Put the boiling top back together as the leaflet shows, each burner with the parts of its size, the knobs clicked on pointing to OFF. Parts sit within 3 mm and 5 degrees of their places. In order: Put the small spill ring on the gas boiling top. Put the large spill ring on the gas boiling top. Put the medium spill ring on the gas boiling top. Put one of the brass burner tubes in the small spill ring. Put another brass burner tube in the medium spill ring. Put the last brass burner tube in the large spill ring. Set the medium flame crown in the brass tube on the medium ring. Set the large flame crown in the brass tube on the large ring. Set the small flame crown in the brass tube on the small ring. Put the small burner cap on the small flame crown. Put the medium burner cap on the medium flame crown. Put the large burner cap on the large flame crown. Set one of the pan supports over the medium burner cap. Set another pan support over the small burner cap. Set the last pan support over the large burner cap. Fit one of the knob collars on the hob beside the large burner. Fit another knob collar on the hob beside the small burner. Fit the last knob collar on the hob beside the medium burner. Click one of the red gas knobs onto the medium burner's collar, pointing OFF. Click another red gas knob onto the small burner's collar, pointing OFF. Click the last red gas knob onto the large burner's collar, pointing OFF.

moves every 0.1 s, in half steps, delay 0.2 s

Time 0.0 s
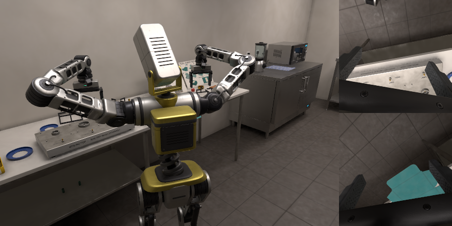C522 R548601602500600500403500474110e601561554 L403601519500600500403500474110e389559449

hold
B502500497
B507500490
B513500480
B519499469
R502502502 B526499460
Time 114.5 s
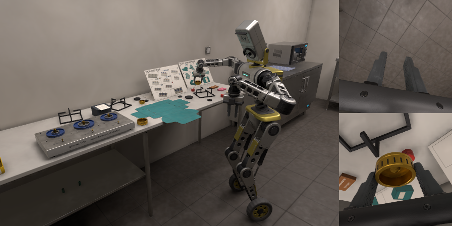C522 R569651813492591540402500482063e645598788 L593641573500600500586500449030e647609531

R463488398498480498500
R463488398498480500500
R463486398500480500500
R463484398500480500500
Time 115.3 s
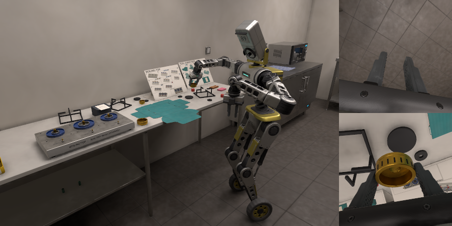C522 R553645770482591537411500455063e628598786 L593641573500600500586500449030e647609531

R465486400500480500500e424490472 Le500494500
R465486400500480502500e426490466
R463486400500480502500
R463486398500480500500
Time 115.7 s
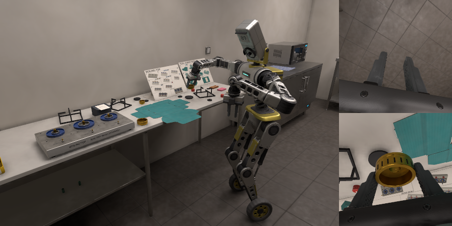C522 R545642748476591533419500442063e611597781 L593641573500600500586500449030e647608531

R463486398500480500500
R465486400500482500500
R471486410498484500500
R474488424498484500500
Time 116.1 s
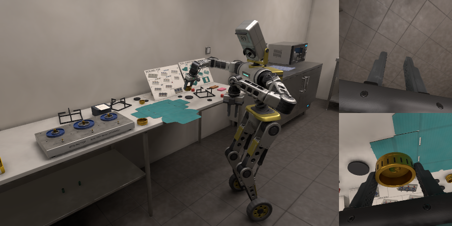C522 R536639722471591529429501429063e590595767 L593641573500600500586500450030e647608531

R480490446500488502500
R486494466500494502500
R494496484
R498498494500498500500
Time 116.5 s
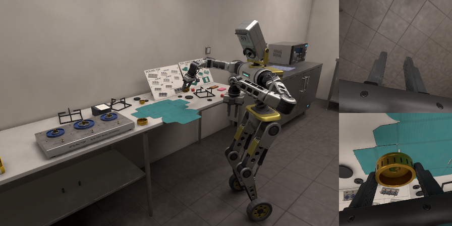C522 R532637710469591527435500424063e583594759 L593641573500600500586500449030e647608531

hold
hold
B500500501
B500500508
B500500520
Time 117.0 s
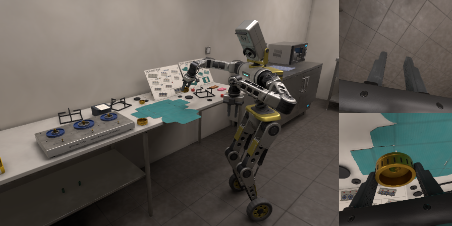C522 R531637709468591526436500423063e582594758 L593641573500600500586500449030e647608531

B500500535
L502500498 B500500548
R500498496 B500500558
B500500565
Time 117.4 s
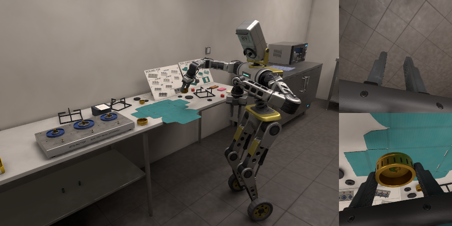C522 R528637698466591523442500418063e573594749 L600641568500600500590500456030e660608530

B500500570
B500500571
L502500500 B500500569
B500500564
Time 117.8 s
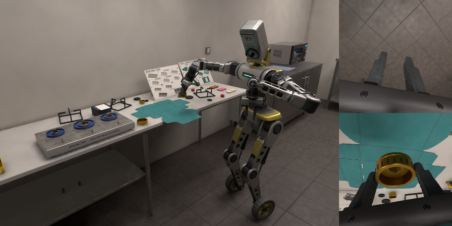C522 R523637673463591517458500409063e560594734 L617641558500600500596500473030e681608531

B500500556
B500500546
L498500500 B500500533
R500498502 B500500519
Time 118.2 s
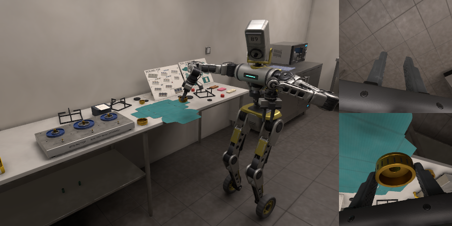C522 R523637645460591510477500403063e547594712 L639641551500600500600500493030e706608537

hold
R500500504
hold
hold
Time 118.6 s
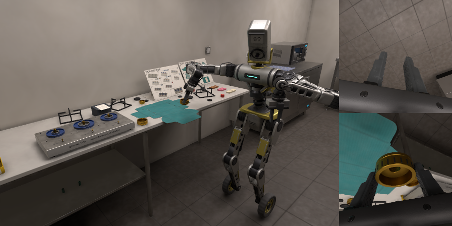C522 R525637636460591507483500401063e544594704 L646641550500600500600500500030e714608540

L500500500
hold
R500498500
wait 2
B501500500
B505500500
B511500500
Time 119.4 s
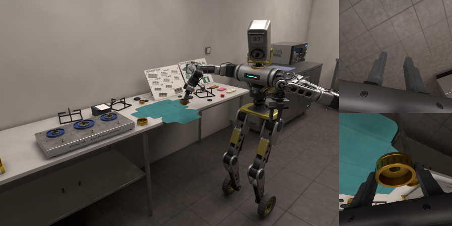C522 R525637637460591507483500401063e544594705 L646641550500600500600500499030e714608540

B519500500
B526500499
B532500499
B537500499
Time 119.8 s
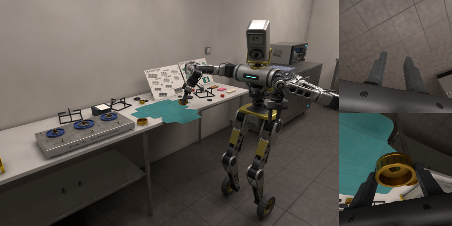C522 R521637634459591507483500401063e540594702 L642641547500600500600500499030e710608537

B543500500
B549500500
B553500499
B557500499
